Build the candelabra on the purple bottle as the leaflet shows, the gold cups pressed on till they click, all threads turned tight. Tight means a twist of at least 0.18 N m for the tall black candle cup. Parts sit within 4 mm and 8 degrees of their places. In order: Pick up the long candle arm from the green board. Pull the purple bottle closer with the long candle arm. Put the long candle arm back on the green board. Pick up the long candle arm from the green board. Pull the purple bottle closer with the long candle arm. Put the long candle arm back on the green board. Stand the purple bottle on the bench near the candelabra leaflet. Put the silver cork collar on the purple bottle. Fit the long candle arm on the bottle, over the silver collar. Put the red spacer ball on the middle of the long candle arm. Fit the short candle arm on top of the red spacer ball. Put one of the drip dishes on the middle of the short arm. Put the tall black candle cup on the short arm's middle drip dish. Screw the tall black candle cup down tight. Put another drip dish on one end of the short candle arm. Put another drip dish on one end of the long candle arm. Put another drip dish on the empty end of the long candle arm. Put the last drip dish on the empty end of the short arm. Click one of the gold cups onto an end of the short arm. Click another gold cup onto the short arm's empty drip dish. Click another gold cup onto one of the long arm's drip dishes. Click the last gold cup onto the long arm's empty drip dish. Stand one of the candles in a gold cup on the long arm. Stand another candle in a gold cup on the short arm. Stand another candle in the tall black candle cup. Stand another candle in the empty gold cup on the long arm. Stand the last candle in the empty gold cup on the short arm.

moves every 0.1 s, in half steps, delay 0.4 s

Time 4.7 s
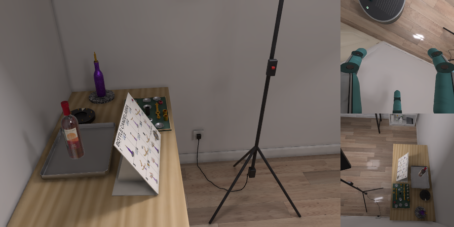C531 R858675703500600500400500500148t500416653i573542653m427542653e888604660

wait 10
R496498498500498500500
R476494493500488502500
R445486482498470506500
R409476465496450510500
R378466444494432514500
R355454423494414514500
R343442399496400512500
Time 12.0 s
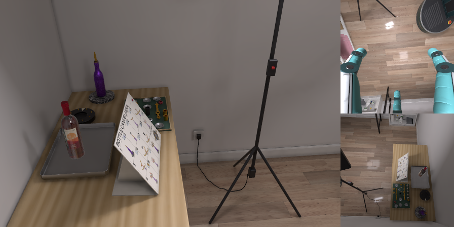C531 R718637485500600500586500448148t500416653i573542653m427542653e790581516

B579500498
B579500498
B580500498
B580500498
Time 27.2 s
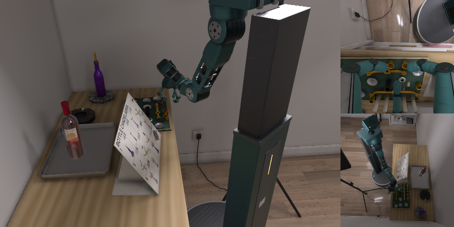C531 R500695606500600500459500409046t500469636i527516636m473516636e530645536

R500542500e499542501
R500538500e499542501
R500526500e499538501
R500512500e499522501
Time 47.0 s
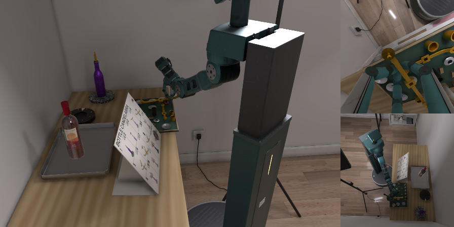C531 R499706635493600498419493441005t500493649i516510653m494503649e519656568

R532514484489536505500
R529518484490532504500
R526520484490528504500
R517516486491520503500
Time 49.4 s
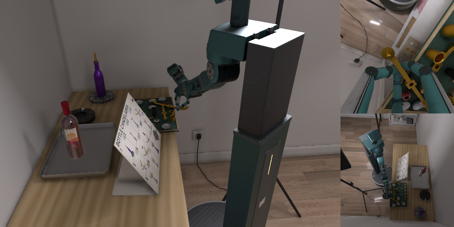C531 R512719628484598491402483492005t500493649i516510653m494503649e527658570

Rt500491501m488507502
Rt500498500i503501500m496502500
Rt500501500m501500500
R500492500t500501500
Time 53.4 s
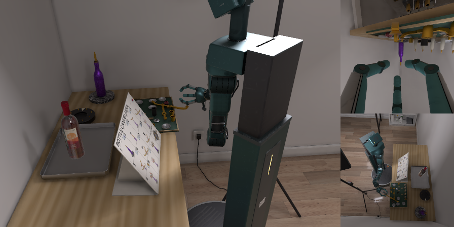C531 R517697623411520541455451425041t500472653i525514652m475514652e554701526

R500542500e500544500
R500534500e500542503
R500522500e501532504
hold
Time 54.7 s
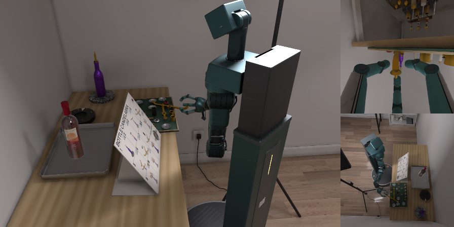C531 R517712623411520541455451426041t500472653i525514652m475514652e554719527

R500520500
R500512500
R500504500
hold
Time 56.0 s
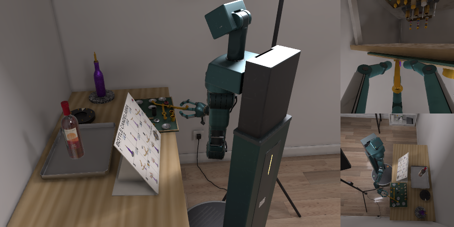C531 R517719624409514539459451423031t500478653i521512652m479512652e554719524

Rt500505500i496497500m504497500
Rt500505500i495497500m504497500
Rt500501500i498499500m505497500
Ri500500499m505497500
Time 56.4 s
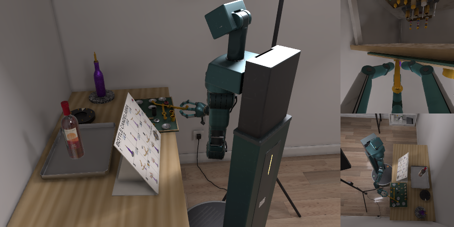C531 R517719624409514539459451423020t500484653i517510653m484509653e554719524

Rt500508496i490494495m508496495
Rt500519489i477487485m520489485
Rt500523486i472483480m525486480
hold
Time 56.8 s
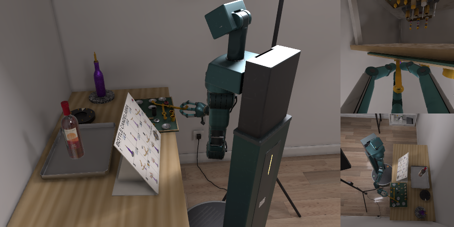C531 R517719624409514539459451423011t500488653i514508653m488507653e554719524

Rt500516490
Rt500514492m524486482
Ri473485480
hold
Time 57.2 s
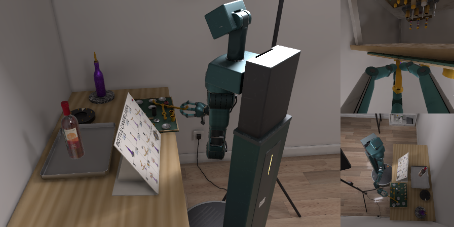C531 R517719624409514540459451423004t500494650i511507652m491505651e554719524

hold
R500492500496500501500
R500484500490500504500i473485480m525487481
R499478501487500507500i473485480m525487482
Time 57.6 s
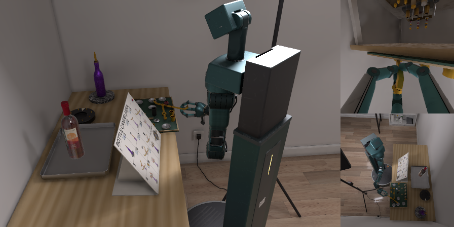C531 R517719624409514540459451423003t500495650i511506652m491505651e554719524

R499478501484500509500i473485480m525487482
R499480501483498511500t500513492i473486480m525487481
R499482501483498511500i473486480m526488481
R497486500480500513500i473486480m526488481
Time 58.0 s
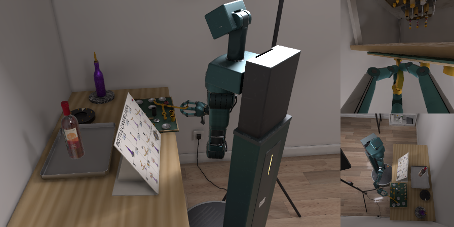C531 R517718624409514539460448425003t500495650i511506652m491505651e554719525

R497488500475500518500i473486480m526488481
R497490500471498519500t500515490i469484476m529486477
R499492501470498520500t500518488i467483472m532485473
R499492501467498520500t500520486i464481468m535483469
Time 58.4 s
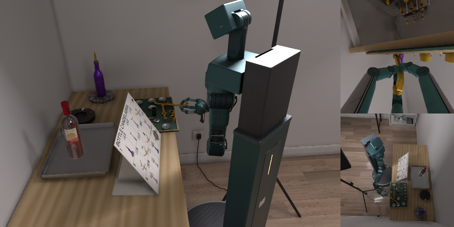C531 R517714624408512537464436432002t500495650i511506652m491505651e555718529

R497494500467500520500i464482468m535483469
R497494500467500517500i464482468m535483469
R500496500467498517500t500518487i464482468m535484469
R501492499467498514500i464482468m535484469
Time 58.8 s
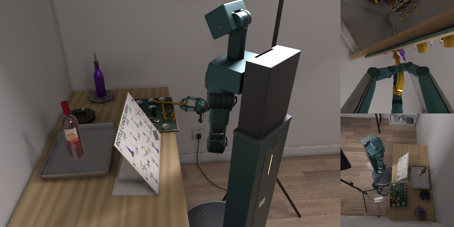C531 R516711624407507535474420446002t500496650i511506652m491505651e556717534

R503494500467500514500i464482468m535484469
R501494499467500514500t500518488i464482468m535484470
R503494497466498513500i463482468m535485470
R503494497471498510500i463483468m535485470
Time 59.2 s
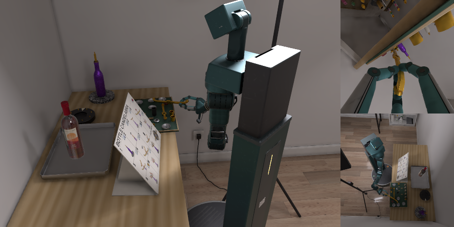C531 R516710624406503533485407467001t500497649i511506651m491505651e557715538

R504494499477498508500t500517488i463483467m535485469
R503496497483498505500i463483467m535485469
R501498499487500504500t500517489i463483467m535485470
R500500500i463483467m535485470
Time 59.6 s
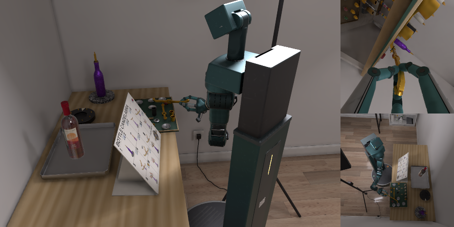C531 R516709624405502533495401490001t500497649i511506651m491505651e558713542

Ri463483466m535485469
Rt500516489i462483466m536485469
Ri462483466m536485469
R500496500i463483467m536485469
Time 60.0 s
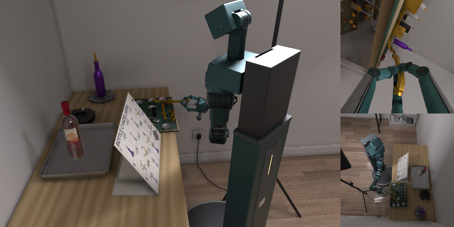C531 R517708623405502532499400504001t500497649i510506651m491505651e559712545

R496486501t500516490i463484468m536485469
R490474501i463483467m536485469
R477458502t500515490i462483467m536485469
R467444503499500501500i462483467m536485469
R450436505496502498500i462484467m536485469
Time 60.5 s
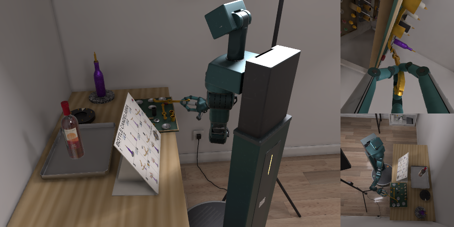C531 R517708624405502532499400505001t500497649i510506651m491505651e559712545

R433438508494504497500i462484466m536485468
R416450510496506496500i462484466m536486468
R408462510494508497500i462484466m536486468
R405468507494508497500t500514491i462484467m536486468
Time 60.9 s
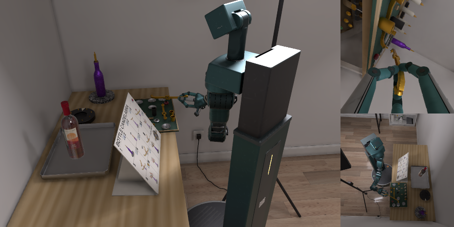C531 R513700624405502532499400505001t500496649i510506651m491505651e558710548

R405468504496510498500i462484466m536486468
R405468498497510500500i462484466m537486468
R407468491496510501500i462484466m537486468
R407468488496510501500i462484467m537486468
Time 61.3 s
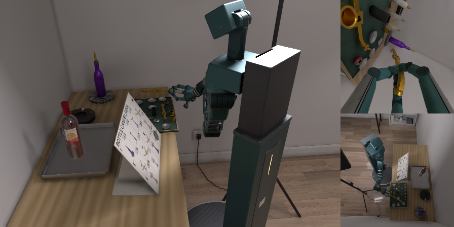C531 R497690626407507536497401510001t500496649i510506651m491505651e550707554

R406472487496510501500t500513492i462485467m537486468
R404478486496508501500i462485467m537486468
R403484481494508500500i462485466m537486468
R402490480494508500500i462485466m537486467
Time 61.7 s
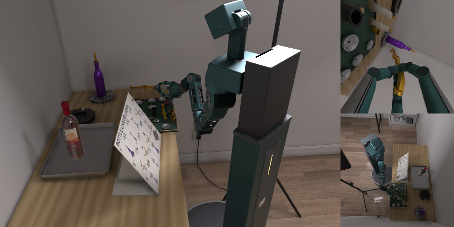C531 R477684626410509542497401513001t500496649i510506651m491505651e540705556

R402494477494506500500i462485466m537486467
R403496476494506500500i462485467m537486468
R405498477494506500500t500512493i462485467m537486468
R404502486497506500500i462485467m537486467
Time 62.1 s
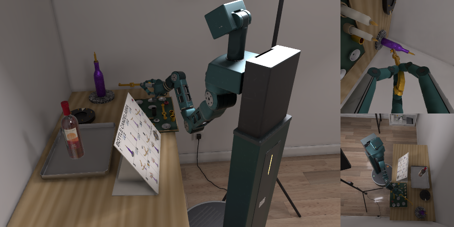C531 R457679623413510548498401517001t500496649i510506651m491505651e528701556

R404508497497506500500i462485467m537486467
R412514514497506500500i462485467m537486467
R425520529500506500500i462485467m537487467
R440522532500506500500t500511493i462485466m538487467
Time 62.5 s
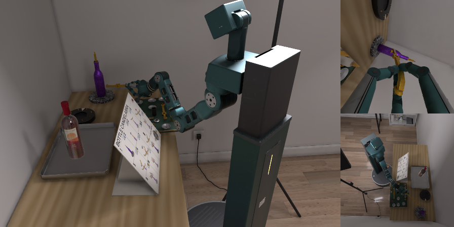C531 R437678619415513551498402521001t500496650i510506651m491505651e515697554

R452520525i462485466m538487467
R467514517501502499500i462486467m538487467
R478510512t500511494i461486467m538487467
R490504507i461486466m538487467
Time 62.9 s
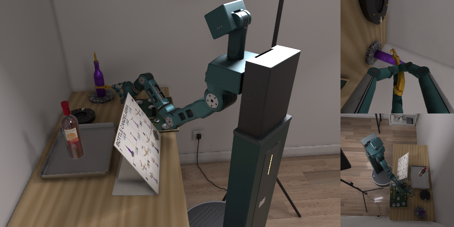C531 R418681621417514555499403523001t500496650i510506651m491505651e505690553

Ri461486466m538487467
Rt500510494i461486466m538487467
Ri461486466m538487466
R499500501500502500500i461486466m538487466
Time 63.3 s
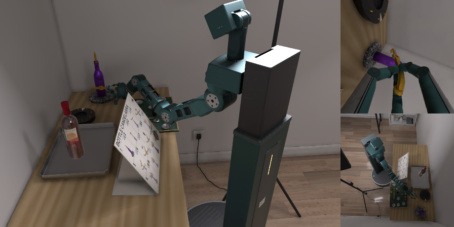C531 R410684625419514556499403522001t500496650i510506651m491505651e501685555

R491502511503504500500i461486466m538487466
R482502522504506499500i461486466m538487466
R476504530504506499500i461486466m538487466
R473506533503508497500t500509495i461486466m538487466
R475504535503508497500i461486466m538487466
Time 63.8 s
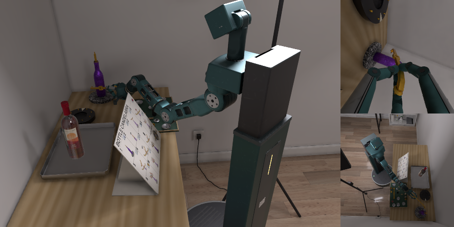C531 R410685626419514557498403522001t500496650i510506651m491505651e500685555

R476500533501510499500i461486466m538487466
R485500531501510499500i461486466m538487466
R494498525500510500500i461486466m538487466
R504498519500508500500i461486465m539488466
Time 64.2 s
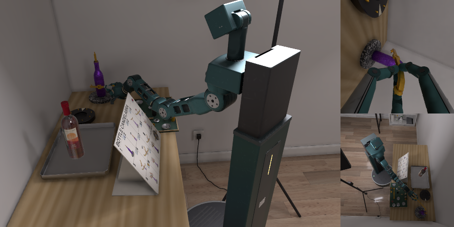C531 R405686631422514561498402520001t500496650i510506651m491505651e497679557

R511498515i461486466m539488466
R514500503500502500500t500508496i461486466m539488466
R514500495i460487466m539488466
R515500489i460487465m539488465
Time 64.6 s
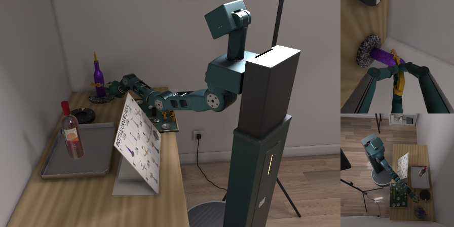C531 R402686638426514566499402519001t500496650i510506651m491505651e493669559

R516500488i460487465m539488465
R519500488i460487465m539488465
R519498488501502501500i460487465m539488465
R517498489i460487465m539488465
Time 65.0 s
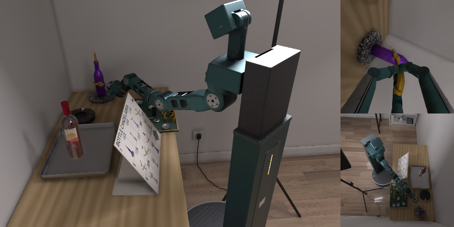C531 R404686639428514567499402520002t500496650i510506651m491505651e494671559

R516500488i460487465m539488465
R517498489i460487465m539488465
R517500489t500508495i460487465m539488465
Ri460487465m539488465
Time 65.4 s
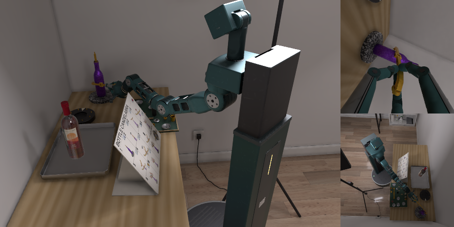C531 R407686637428514568499402519002t500495650i510506651m491505651e496677557

Rt500507496i460487466m539488465
Ri460487466m539488465
Ri460487466m539488465
Ri460487465m539488465
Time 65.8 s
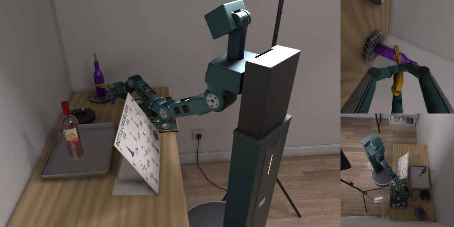C531 R410686634427514567499402519002t500495650i510506651m491505651e498681556

Ri460487465m539488465
Ri460488465m539488465
Ri460488465m539488465
R501496499i460488466m539488465
R499484496503502500500i460488466m539488465
R496470496506504503500i460488466m539488465
R492454500508504506500i460488466m539488465
R490448507511504506500i460488466m539488465
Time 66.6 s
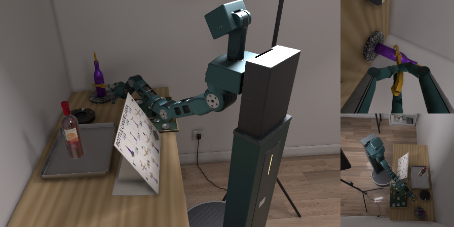C531 R411686634427514567499402519002t500495650i511506651m491505651e499682556

R489448521515504508500i460488466m539488465
R489456532518504510500i460488466m539488465
R492464535515504510500i460488466m539488465
R493474528512504507500i460488466m539488465
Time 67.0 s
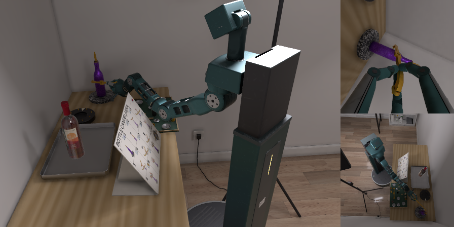C531 R410679634428509568502401515002t500495650i511506651m491505651e498681555

R498484516t500506497i460488466m539488465
R500494506i460488466m539488465
Ri460488466m539488465
Ri460488466m539488465
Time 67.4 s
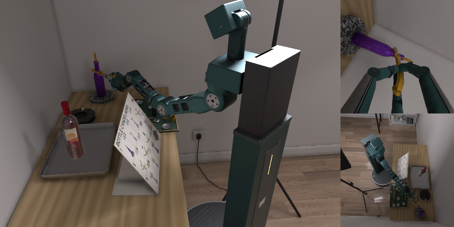C531 R408670640429497571508400505002t500495650i510506651m491505651e496677557

R501500499i460488466m539488465
R508502503i460488466m539488465
R515502508i460488466m539488465
R520502503i460488466m539488465
R520502495i460488466m539488465
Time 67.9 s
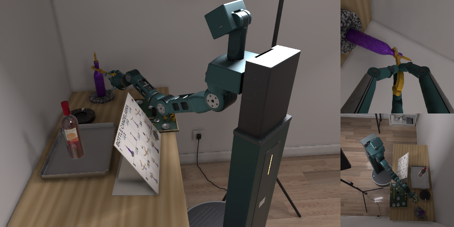C531 R407669641430495571509400503002t500495650i510506651m491505651e495675558

R519502488i460488466m539488465
R516498488i460488466m539488465
R515500486i460488466m539488465
R518498484i460488466m539488465
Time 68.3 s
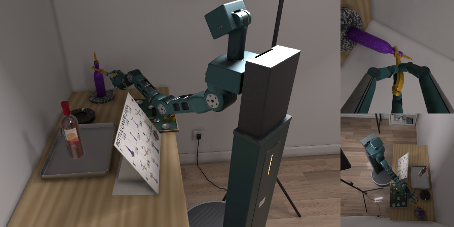C531 R410669642429495571509400503002t500495650i510506651m491505651e497677559

R520496481i460488466m539488465
R520496481i460488466m539488465
R515498486i460488466m539488465
Ri460488466m539488465
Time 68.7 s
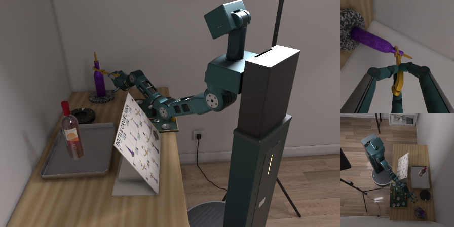C531 R412670640429496571509400503002t500495650i511506651m491505651e499680557

Ri460488466m539488465
Ri460488466m539488465
R504498496i460488466m539488465
R500498500i460488466m539488465
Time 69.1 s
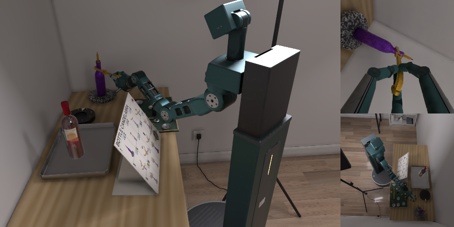C531 R415670637429495571509400503002t500495651i511506651m491505651e500684556

R494498505i460488466m539488465
R491498508i460488466m539488465
R491498508i460488466m539488465
R494496508i460488466m539488465
R494496508i460488466m539488465
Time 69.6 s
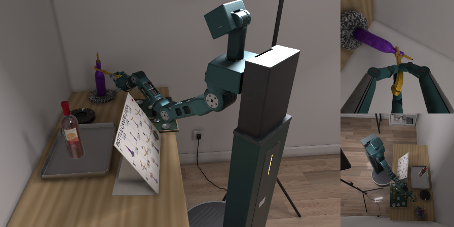C531 R415670638429495571509400503002t500495651i511506651m491505651e500683556

R490496510i460488466m539488465
R480498511i460488466m539488465
R469502502499502501500i460488466m539488465
R464506487498504504500i460488466m539488465
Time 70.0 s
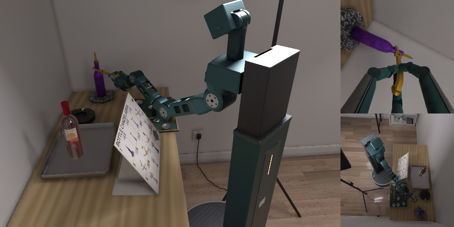C531 R412670641429495571509400503002t500495651i511506651m491505651e498680558

R464518479494504503500i460489466m539488465
R469530482492504500500i460489466m539488465
R482546492489502497500i460489466m539488465
R494560500485502495500i460489466m539488465
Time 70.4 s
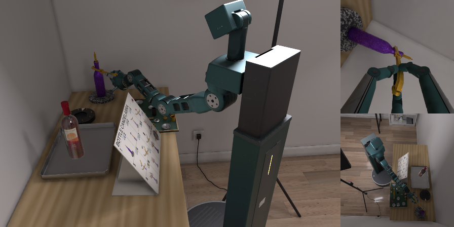C531 R408670642430495571510401503002t500495650i510506651m491505651e496676558

R500560503483502494500i460489467m539488465
R503552503485500492500i460489467m539488465
R512534507492500494500i460489467m539488465
R524518513496500496500i460489467m539488465
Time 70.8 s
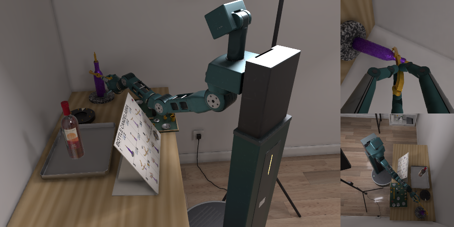C531 R402676639432499573510401508002t500495650i510506651m491505651e493673556

R528506515i460489467m539488465
R525500515500502497500i460489467m539488465
R525498515499504496500i460489467m539488465
R522498515i459488467m539488465
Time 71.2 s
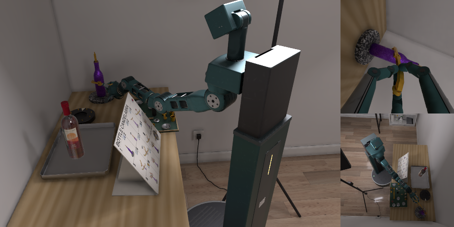C531 R403687640432509573505402518002t500495650i510506651m491505651e492671558

R517500512i459488467m539488465
R511500509501506499500t501507496i459488466m539488465
R510498510t501507496i459488466m539488465
Rt501507497i459488467m539488466
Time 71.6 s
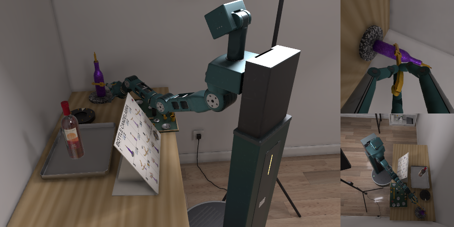C531 R407688642432512572503402519002t500495650i511506651m491505651e495673559

Ri459488467m539488465
Rt501506496i459488467m539488465
R507500507t501507496i459488467m539488465
R511500503t501507496i459488467m539488465
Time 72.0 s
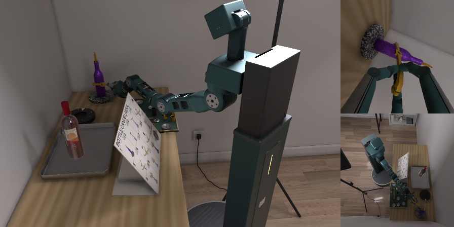C531 R409688643431513571502402519002t500495650i511506650m491505650e496674560

R518500499i459488467m539488465
R524500499i459488467m539488465
R525498501t501507497i459488467m539488466
R528496498t501507497i459488467m539488466
R531496495t501507497i459488467m539488466
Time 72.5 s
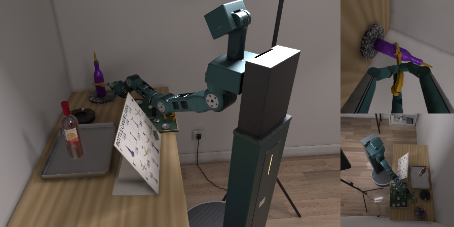C531 R409688642431512571502402519003t500495650i511507650m491505650e496674560

R531496495t501507496i458488467m539488466
R533496494t501507496i458488467m539488466
R533494494t501507496i458488467m539488466
R533496494t501507496i458488466m539488466
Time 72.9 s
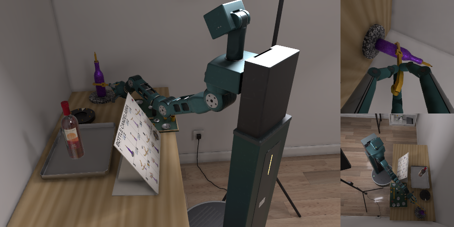C531 R411688641430513571502402519003t500495651i512507651m491505650e498678559

R527496497t501507496i458488466m539488466
Rt501507496i458488466m539488466
Rt501507496i458488467m539488467
Rt501507496i458488467m538488467
